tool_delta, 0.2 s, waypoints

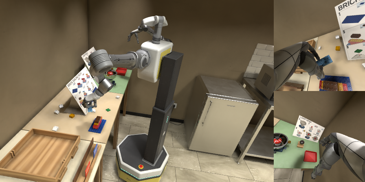R 13 480 2015, 0 100 0, -87 0 49, 104, tips 9 -10 133, 25 112 135, 7 113 135, -11 113 131. L -264 785 1100, -5 100 8, 95 2 32, 13, tips 16 -30 122, 18 -71 123, 7 -48 71, -11 -45 63. Base. Camera 951, 5 48 88, 99 -11 0

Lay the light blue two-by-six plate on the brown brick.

R500500500500500500500 L496512505499501506487t501495499i501504498m500500500r500501501 B500500500
